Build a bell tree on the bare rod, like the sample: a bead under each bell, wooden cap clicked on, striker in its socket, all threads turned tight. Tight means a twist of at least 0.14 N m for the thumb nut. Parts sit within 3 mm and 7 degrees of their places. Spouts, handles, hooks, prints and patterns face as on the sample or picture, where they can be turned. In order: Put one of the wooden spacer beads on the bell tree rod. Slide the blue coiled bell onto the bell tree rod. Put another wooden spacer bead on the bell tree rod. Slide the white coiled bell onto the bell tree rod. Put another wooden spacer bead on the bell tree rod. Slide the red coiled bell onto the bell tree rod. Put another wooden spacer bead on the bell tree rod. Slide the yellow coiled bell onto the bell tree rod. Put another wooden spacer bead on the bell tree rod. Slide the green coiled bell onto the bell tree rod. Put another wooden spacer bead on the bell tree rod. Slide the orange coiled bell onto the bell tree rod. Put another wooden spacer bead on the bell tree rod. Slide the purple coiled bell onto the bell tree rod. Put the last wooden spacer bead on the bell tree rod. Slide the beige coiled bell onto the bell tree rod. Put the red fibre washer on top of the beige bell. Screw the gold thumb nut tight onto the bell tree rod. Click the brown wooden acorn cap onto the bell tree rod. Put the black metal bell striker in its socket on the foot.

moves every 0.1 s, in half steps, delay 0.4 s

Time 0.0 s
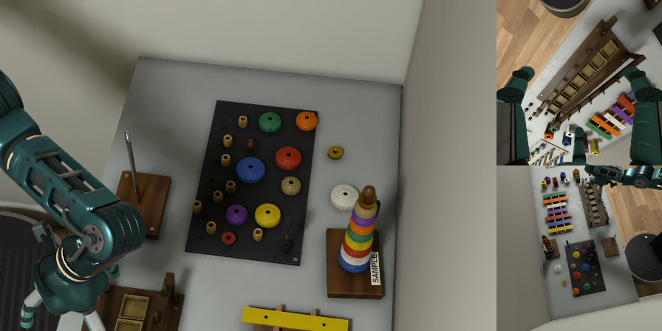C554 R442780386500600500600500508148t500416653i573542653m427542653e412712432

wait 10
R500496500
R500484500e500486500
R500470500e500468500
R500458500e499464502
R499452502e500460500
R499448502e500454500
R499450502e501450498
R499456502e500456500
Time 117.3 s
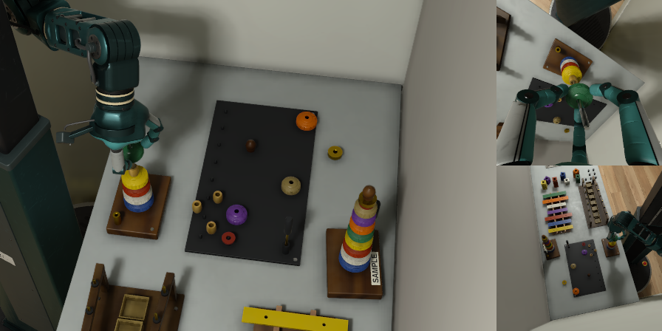C554 R451785468503597523512477597040t500472652i524514652m475514652e408746517

R500530500
R499520502
hold
hold
hold
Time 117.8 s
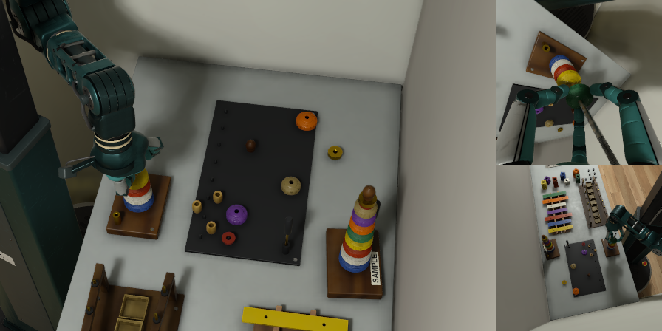C554 R451795468506588547510453588040t500473652i524514653m475515652e414746511

R500502500t500504499i492496497m508495497
Rt500501500i497498499m503498499
R500500497t500499500i501500500m499500500
R499494492t500499500i501501500m499501500
R498486489t500498500i501501500m498501500
R500478490t500497500i502501500m498501500
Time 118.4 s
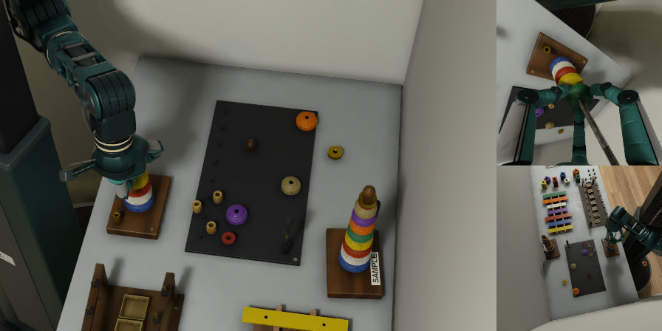C554 R451796468505589546511454588040t500473652i524514653m475515652e413746512

R500484493t500494500i505503499m495503500
Rt500494500
hold
Ri501501500
R498498499t500502501i498499501m503498500
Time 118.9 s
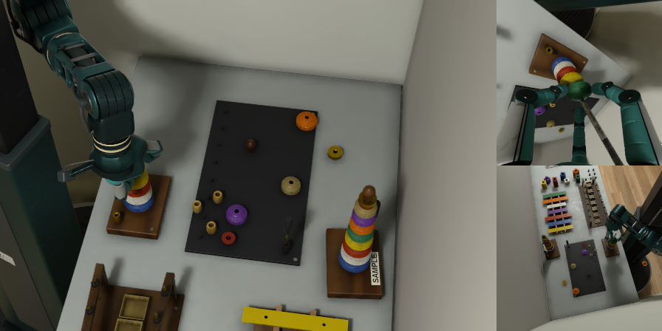C554 R450795467505589546511453588044t500471652i527515653m473516653e414746510

R498496489t500504501i496498501m505497500
R498492476t500504500i496498500
R498490462t500505500i495497500m504497500
R502490454t500509497i489494496m510494496
R512496454497502500500t500502500i498499500m502499500
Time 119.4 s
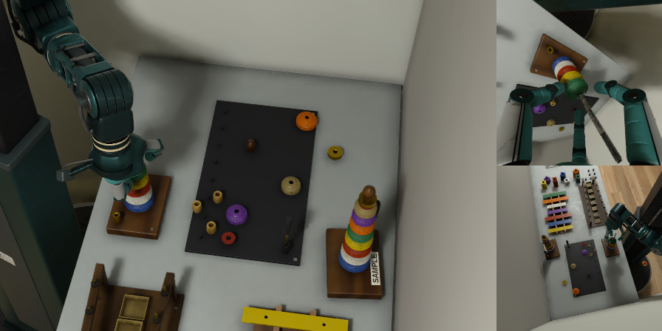C554 R450793466505588546511453588053t500466653i531518653m470517653e414746510

R525506459494506501500i499500500
R544520468489510502500i503502501
R561532478483512503500
R574542495478516503500
R578550508474520505500
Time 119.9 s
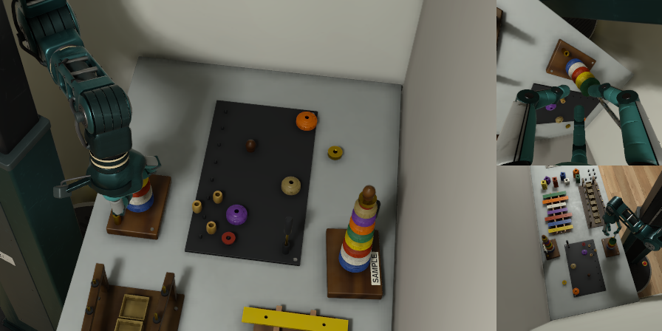C554 R451791456506589546511454588034t500474651i522513651m479512651e418745502

R574554527471522506500
R568554543471522509500
R560552560473522510500
R557550567474520508500
R550544567478518506500
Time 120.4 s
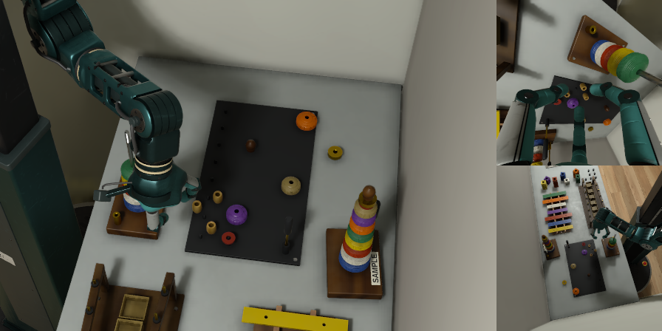C554 R469802452507596528526471592040t500471653i525514652m476514653e424744500

R544536558484514505500
R533524539489510504500
R519514524
R509506512500502500500
hold
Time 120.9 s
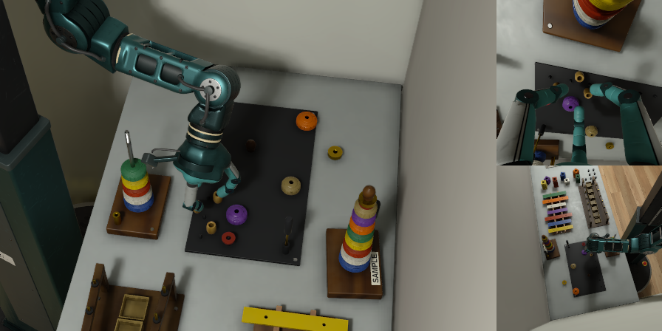C554 R483814466502600505542494590041t500471653i525514652m476514653e430744505

hold
R500500500500500500500
R500500500
R500502500t500503500i498499500m503498500
R500514500t500505500i496498500m505497500
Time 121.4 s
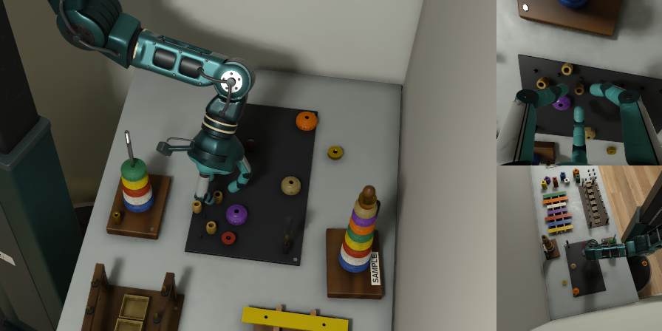C554 R488818472500600500547500588041t500471653i525514652m476514653e435743505

R500528500t500505500
R500534500t500505500i496498500m505497500
R500530500t500505500i496498500m505497500
R500518500t500505500i496498500m505497500
R500508500t500505500i496498500m505497500
Rt500505500i496498500m505497500
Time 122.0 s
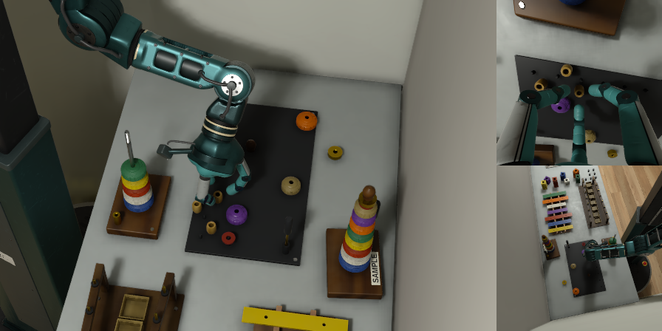C554 R488821472500600500547500588033t500475653i522513652m479512653e437742505

Rt500505500i496498500m505497500
Rt500505500i496498500m505497500
Rt500500499i496498500m501499499
Rt500503499i498499499m504498498
Rt500506497i494496496m508495495
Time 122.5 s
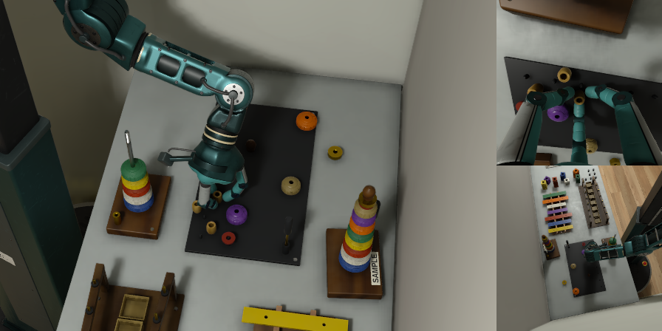C554 R488826472500600500547500588020t500482653i517510652m485508653e438742505

Rt500508497i493496496m510494495
Rt500506497i494497497m508495496
R500498500
R500486500
R500470500
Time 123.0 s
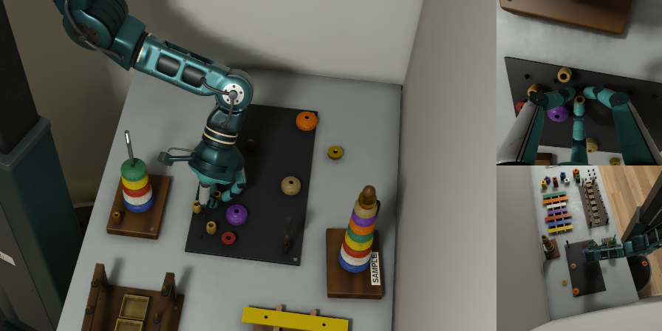C554 R488826472500600500547500588014t500485653i515508652m488507653e438742505

R497442500500498500500
R493420500500494500500
R486408499500488500500
R480406497500486500500t500507497i493496497m509494495
R472404497500484500500t500508497i492495496m510494495
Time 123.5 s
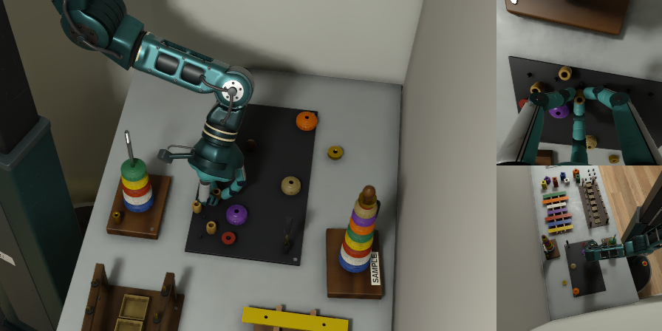C554 R488823472500600500547500588013t500485652i514508652m488507653e437742505

R468406496500482500500t500508496m510494494
R461408496500482503500m510494494
R455412494500482503500
R446416492500482500500i492495496
R438422494500482500500
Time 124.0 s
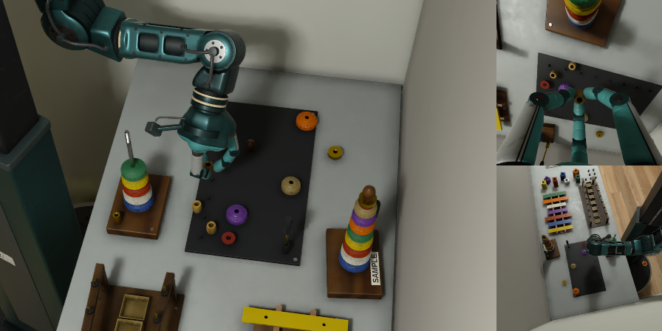C554 R484799471501600500537500593013t500485652i514508652m488507653e427745508

R428432494500484503500
R423444493500486503500
R423460493500488500500
R429476495500492500500
R446490495499496502500
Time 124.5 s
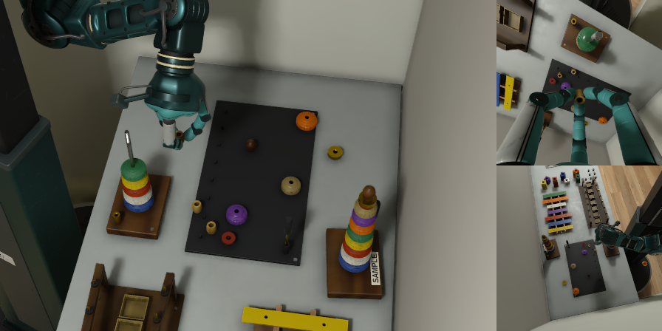C554 R471776470501600500522500598013t500485652i514508652m489507652e419746510

R468496496499498502500
R487500498
hold
hold
Ri492494496m509494495
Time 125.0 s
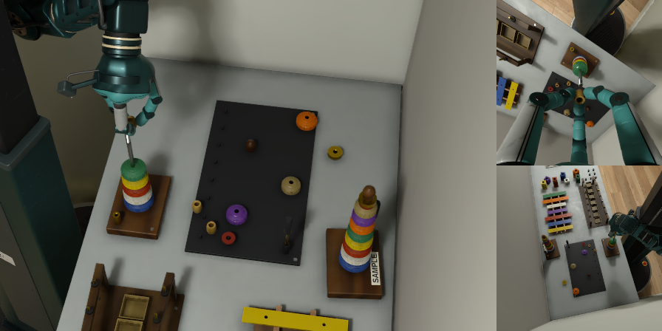C554 R453766469501600500513500599013t500485652i514508652m489507652e408746515

hold
R502502501
R502506501
R503508500
R501512498i492494496m509493495
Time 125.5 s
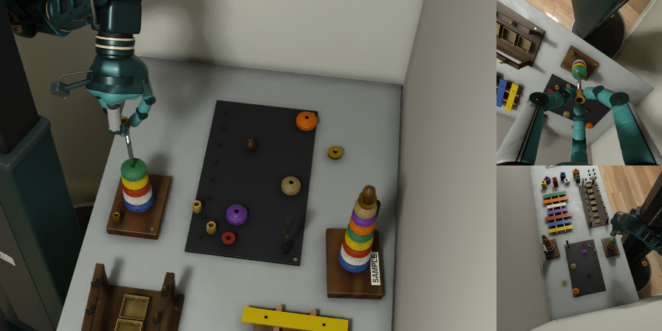C554 R451766468500600500512500599013t500485652i514508652m489507652e407746516

R500516500i492494496m509493495
R499518502i492494496m509493495
R499526502t500507497i493495496m508494496
R500538500t500506498i495496497m506495497
R500556500i495496497m506495497
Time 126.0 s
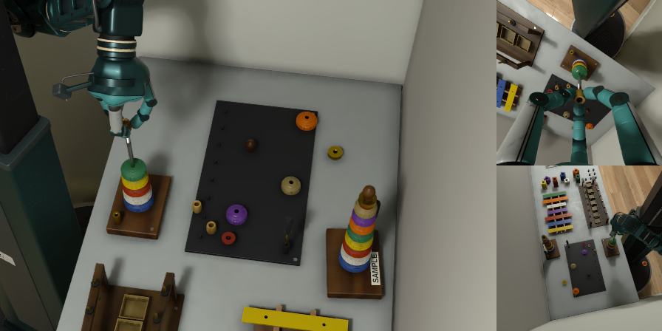C554 R451768468500600500512500599013t500485652i514508652m489507652e407746516

R500572500i495496497m506495496
R500574500i494495497m507494496
R500566500t500507496i493495496m508493495
R500548500t500508496i493494496m509493495
R500530500t500507497i494495497m508494496
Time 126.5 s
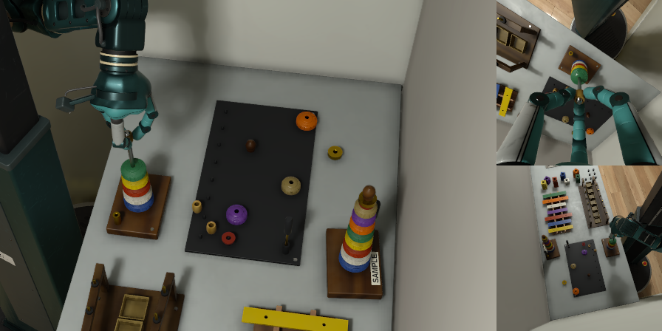C554 R451777468500600500512500599013t500485653i514508652m488507653e402745519

R500512500t500506497i495495497m507494496
R500504500i495495497m506494496
Ri495495497m506494496
Ri495495497m506494496
Rt500505498i496497498m505496497
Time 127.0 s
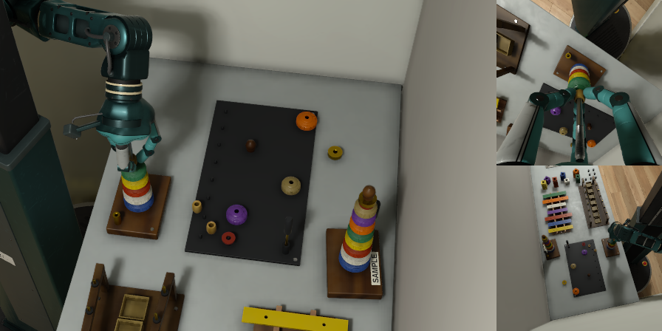C554 R451793468500600500512500599013t500485652i514508652m488507653e399744521

R500500500t500502499i499499499m502499499
Rt500499500i501500500m499500500
R500498500t500499500i501501500
R500494500t500498500i502501500m498501500
R500494500t500498500i502501500m498501500
Rt500494500i505503500m494504500
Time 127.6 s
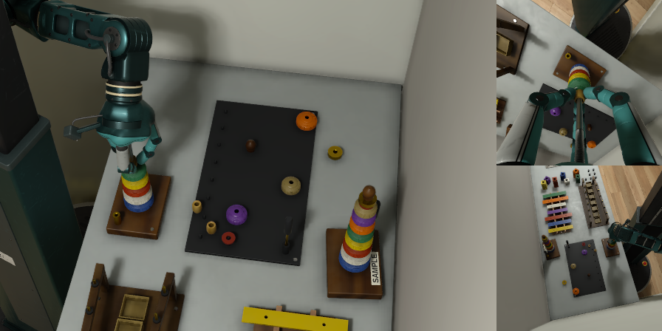C554 R451793468500600500512500599014t500485652i515508652m488507653e398744521

Rt500492500i507504501m491505500
Ri505503501
Ri502501500
R500498500i501500500
R500484500t500494500i505503500m494503500
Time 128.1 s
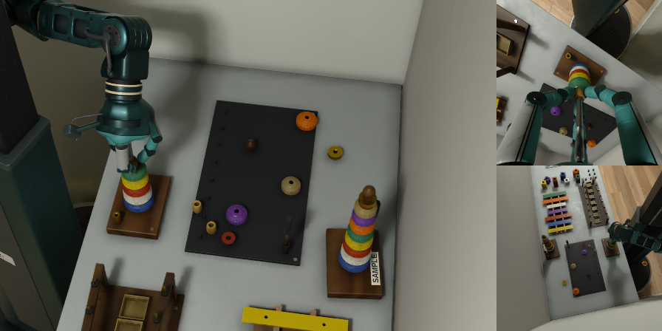C554 R451792468500600500512500599021t500481653i518510652m485509653e398744521

R500466500t500488500i510506500m490506500
R500438500t500486500i512507500m488507500
R502416501
R503412502502498501500
R508422503502494501500
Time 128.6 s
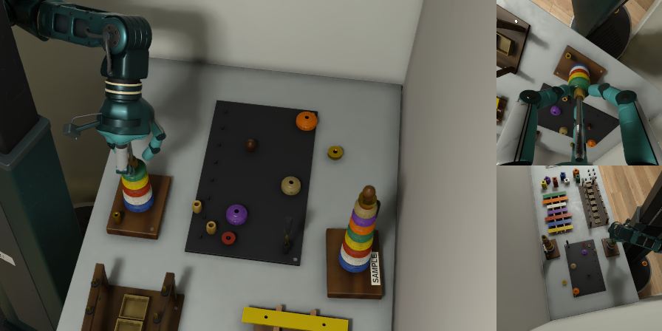C554 R451791468500600500512500599036t500474653i523513653m477513653e399744521

R523438509500490500500
R539452518500486500500
R557466530502480501500
R573478539502474501500
R586496546500470500500
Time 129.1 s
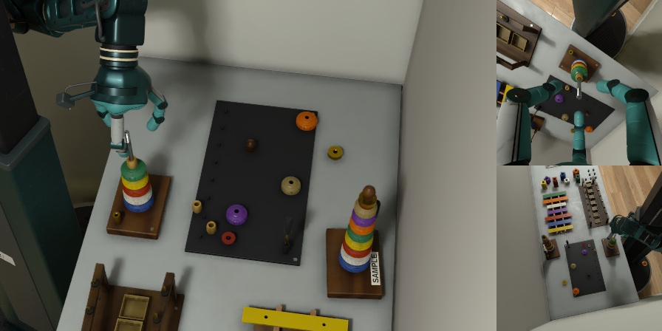C554 R452771469500600500510500599064t500460653i535520653m465520653e405745517

R593510549500466500500
R592524550501464498500
R588532550501462498500
R583540546501462498500
R581544545501462498500
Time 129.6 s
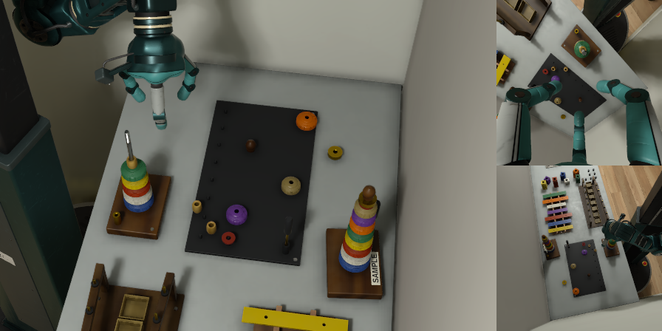C554 R466763476500600500493500600064t500460653i535520653m465520653e417746511

R575550543501462498500
R572554543501462498500
R570560544501462498500
R568562543501462498500
R566566541502462497500
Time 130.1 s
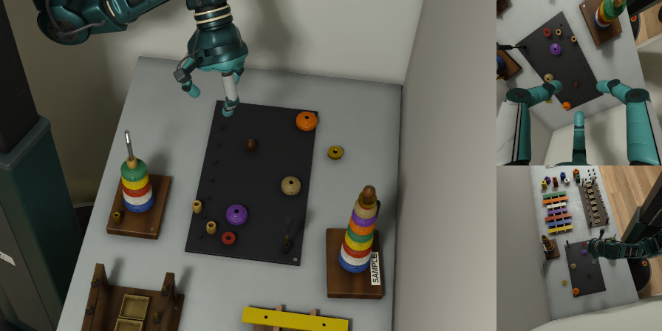C554 R491772490499600500457500590064t500460653i535520653m465520653e426745511

R566570541502462497500
R564574542501462498500
R562578543501464498500
R560580547501466496500
R556580546501468496500
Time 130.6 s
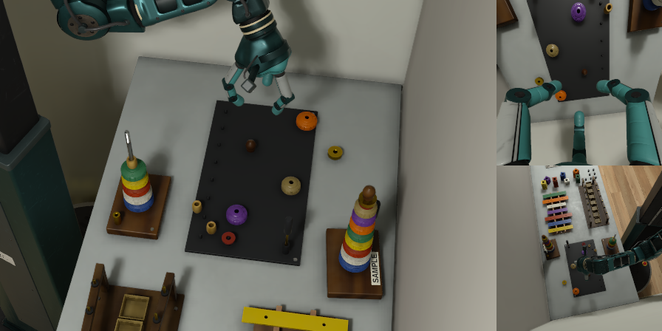C554 R510787501499600500428499570064t500460653i535520653m465520653e434743513

R546576542501474498500
R537564537501480498500
R524544528501486498500
R514528518501492498500
hold
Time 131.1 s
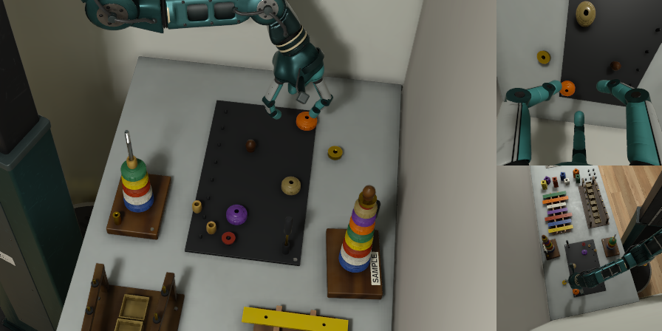C554 R527808514499600499410500543064t500460653i535520653m465520653e446739515

R502502501
hold
hold
R498516499t500505500i495497500m505497500
R498532499
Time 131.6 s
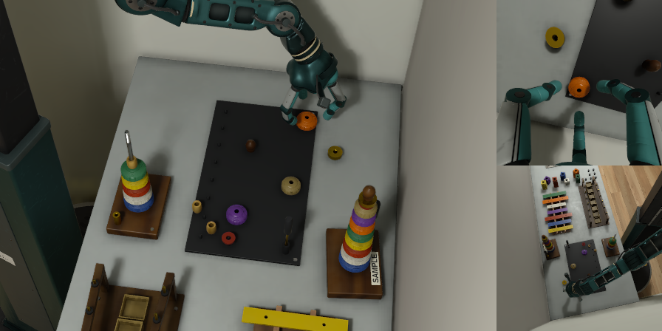C554 R533818520499600500405499532064t500460653i535520653m465520653e456734518

R499534502t500505500m505497500
R502528501t500505500i495497500m505497500
R500520500t500505500i496497500m505497500
R500508500t500505500i495497500m505497500
Rt500505500i495497500m506497500
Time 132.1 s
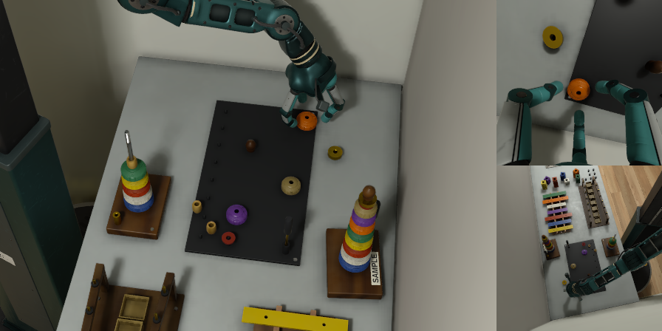C554 R532822520500600500405500532057t500463653i532518653m468519653e458733518

Rt500505500i495497500m506497499
Rt500505500i495497500m506497499
Rt500502499i497498498m504498498
Rt500505498i493496497m508496497
Rt500508496i490494495m511494495
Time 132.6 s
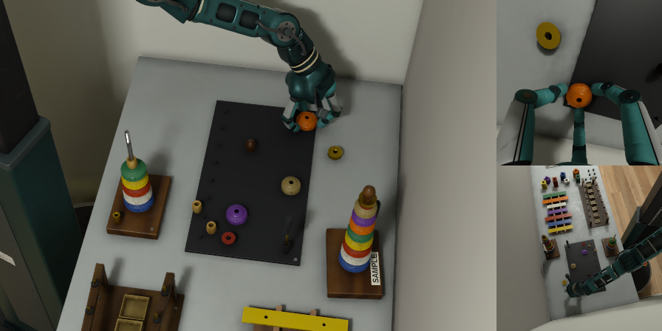C554 R533826520500600500405500533044t500470653i526515653m474515653e463730519

Rt500508497
hold
R500498500
R500486500
R498470499
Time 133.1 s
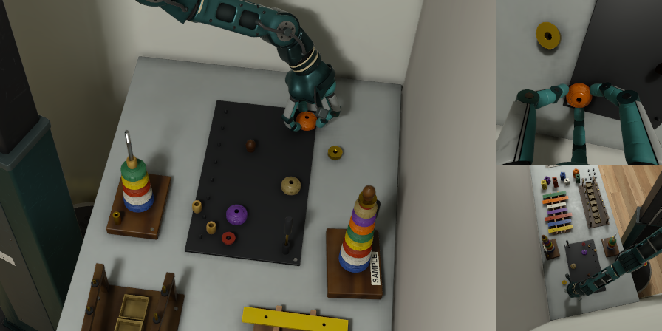C554 R533826520500600500405500533038t500472652i524514652m477513653e463730519

R490448493500506500500
R481430489500514500500
R464420478500522500500
R449420468500526500500
R438426457500532500500
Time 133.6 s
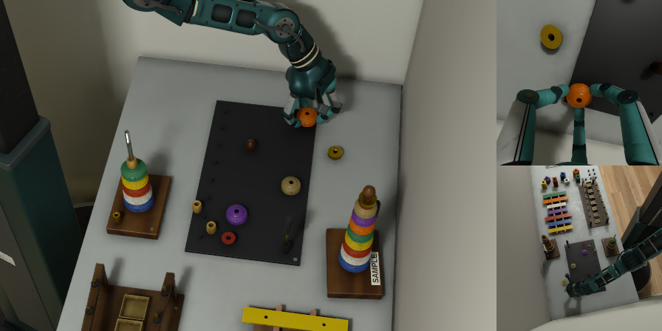C554 R532821520500600500406500533037t500473652i523514652m477513652e459732518

R433432453499536502500
R431440452499538502500
R432446450499538502500
R434450451500538503500
R434452451500538503500
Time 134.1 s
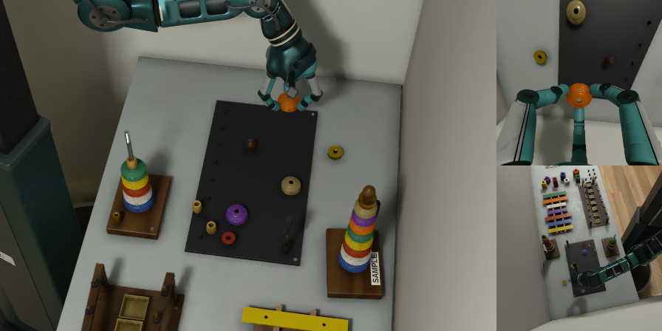C554 R520801512501600500416501554037t500473652i523514652m477513652e441741515

R434456451499538502500
R434458451499538502500
R434458451499540502500
R431458452499540502500
R430460451499538502500
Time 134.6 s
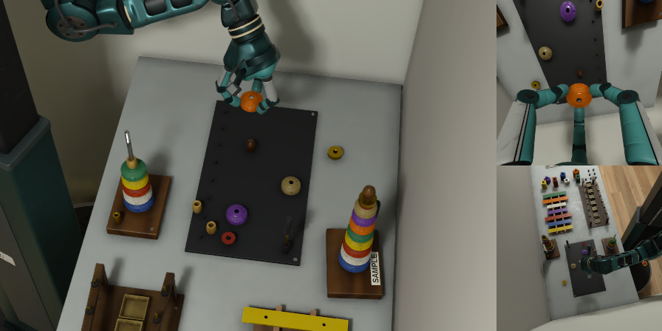C554 R504788501500600501436500577037t500473652i523514652m477513652e428745512

R428462449499538502500
R425462447499538502500
R419462448499538502500
R416468448499536502500
R414474449499534502500
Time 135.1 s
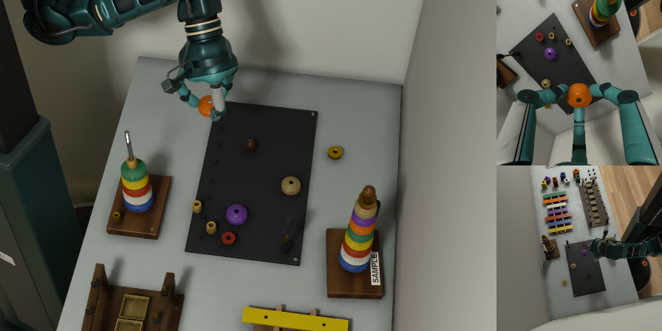C554 R484776487500600500470500595037t500473652i523514652m477513652e419746511

R414482454499528502500
R424490461499522502500
R446498472499516502500
R467500483499510502500
R483500493
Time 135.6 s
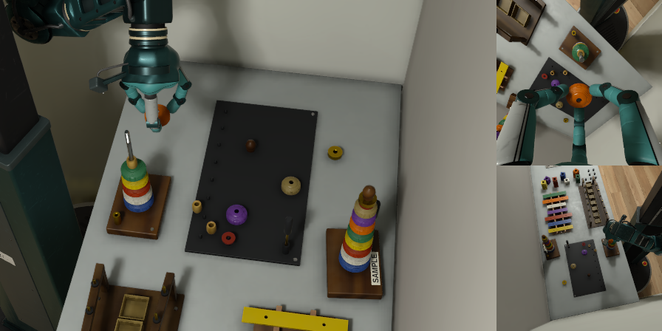C554 R461767474501600500502499600037t500473652i523514652m477513652e412746512

hold
hold
hold
R503508500
R503516500
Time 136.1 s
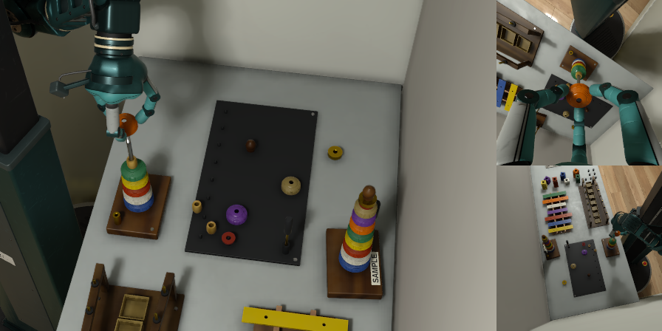C554 R451766469500600500512500599037t500473652i523514652m477513652e407746516

R500522500
R500524500
R500524500
R500522500
R500522500
R500526500
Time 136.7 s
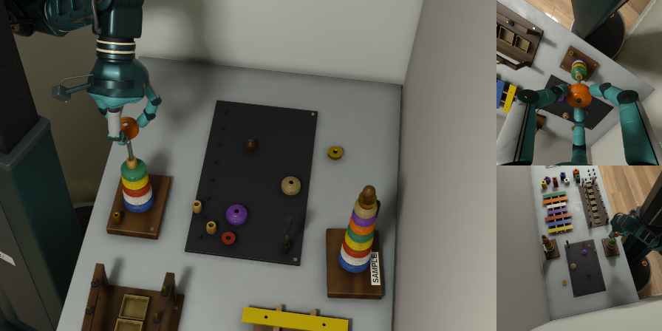C554 R451769469500600500512500599037t500473652i523514652m477513652e406746517

R500538500
R500554500
R500562500
R500562500
R500548500
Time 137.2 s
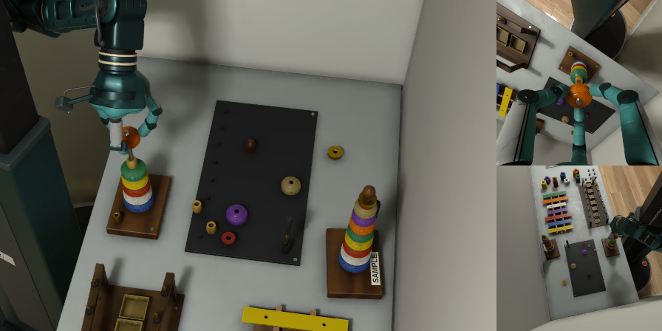C554 R451775468500600500512500599037t500473652i523514652m477513652e403745519

R500528500
R500512500
hold
hold
hold
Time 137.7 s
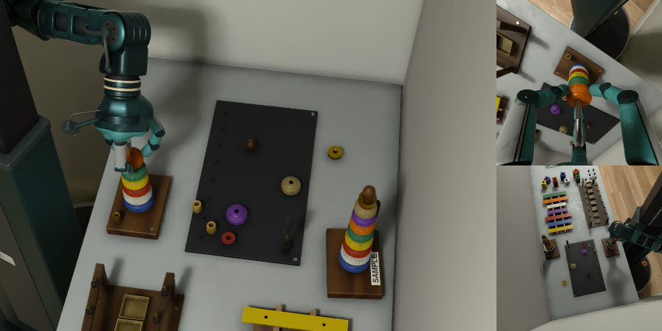C554 R451791469500600500512500599037t500473652i523514652m477513652e399744521

R500500500t500504499i495497499m505497499
R500502500t500499500i499500500m501500500
R500500500i501500500m499500500
R500494500t500498500i501501500m499501500
R500486500t500498500i502501500m498501500
R500478500t500497500i502501500m498501500
R500484500t500496500i504503500m495503500
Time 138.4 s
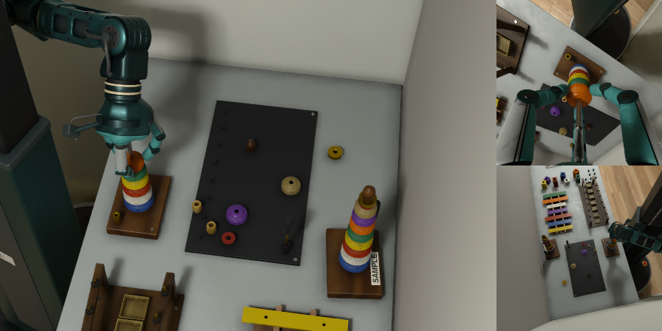C554 R451792468500600500512500599039t500472652i524514653m477514653e398744522

Rm495503499
Rt500498500
Rt500499500m498501500
Rt500499500
hold
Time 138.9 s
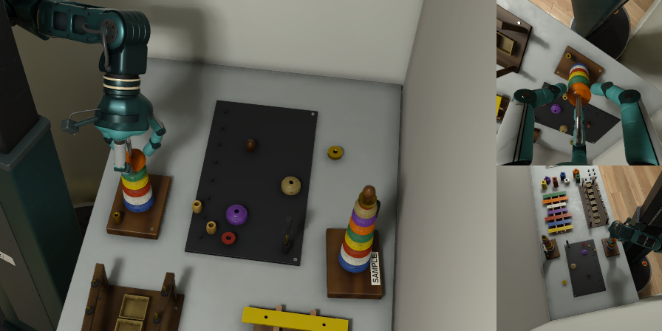C554 R451789469500600500512500599046t500468652i527515653m473515653e399744521

R502498501t500503500i497498500m502499500
R512496504t500505500i495497500m505497500
R523492509t500505500
R537490515t500501500i499499500m501499500
R547492517t500508497i490494496m510494496
R553504509t500501500i499500500m502499500
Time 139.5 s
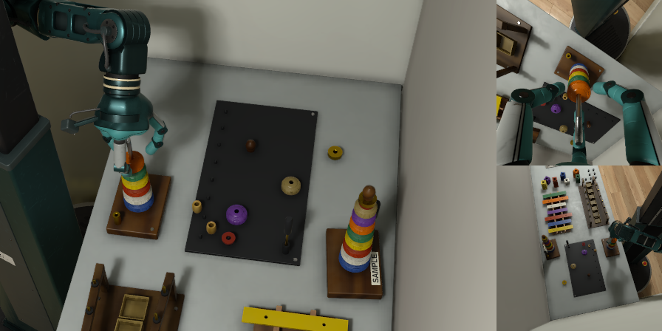C554 R451789469500600500512500599052t500466652i529517653m470517653e399744521

R553520499500502500500t500505499i493496498m507496498
R555544486500504500500t500497502i504502502m497502502
R555564479501504498500t500498501
R547582480501504498500
R539590484500504500500
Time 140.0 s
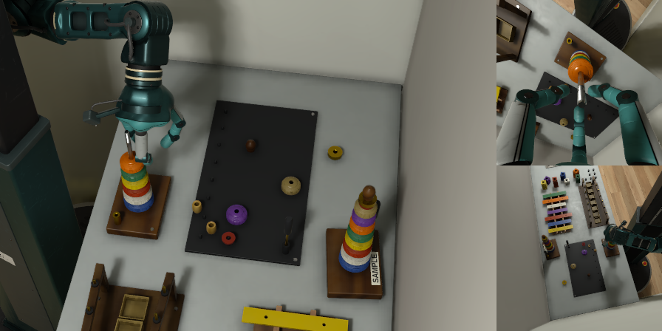C554 R461788472500600500512500599033t500474651i521512651m478513651e405746516

R529586491498504499500
R524576495498504499500
R517554497
R511530498
R506514499
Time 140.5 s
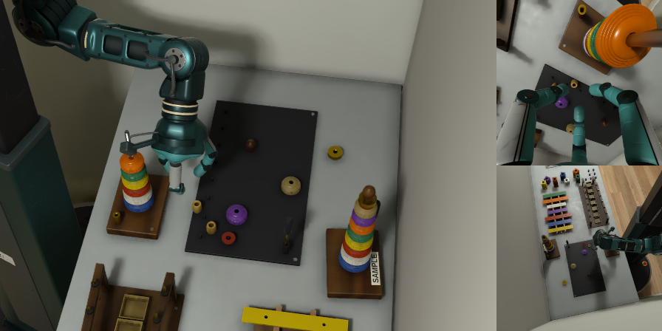C554 R473803468499600501515500599039t500472652i524514653m476514653e417746510

hold
hold
hold
R500514500t500505500i495497500m505497500
R500530500
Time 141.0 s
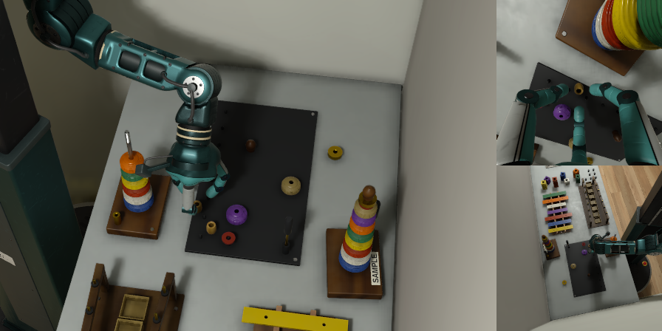C554 R478818466500600500517500598040t500472653i524514653m475514653e422745508

R500534500t500505500i495497500m505497500
R498528499t500505500i495497500m505497500
R498518499t500505500i495497500m505497500
R500508500t500505500i495497500m505497500
Rt500505500i495497500m505497500
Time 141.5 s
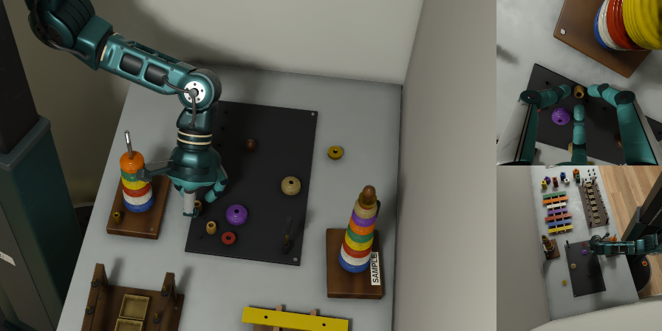C554 R478822466500600500517500598031t500476653i520512653m479512653e423745508

Rt500505500i495497500m505497500
Rt500505500i495497500m505497500
Rt500501499i497498498m503498498
Rt500504497i493496495m507496495
Rt500508496i489494493m511494493
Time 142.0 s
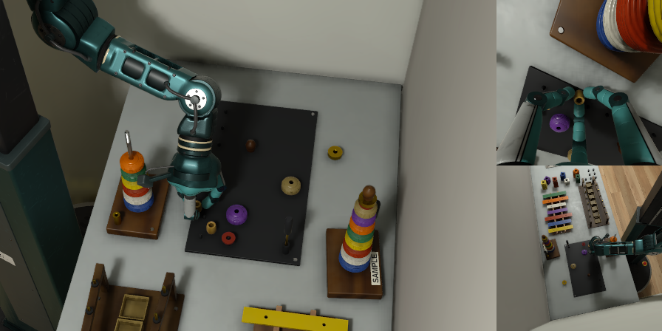C554 R478825466500600500517500598017t500483653i514508653m486508653e424745507

hold
hold
R500484500t500507497
R499464502
R498436503
R496412505500498500500
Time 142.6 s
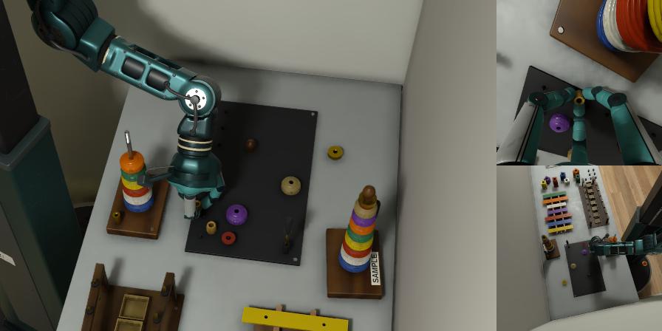C554 R478825466500600500517500598013t500485652i513507652m487507652e424745507

R495396506
R488392506502498501500
R481390506502496501500
R472392507
R462396504500498500500
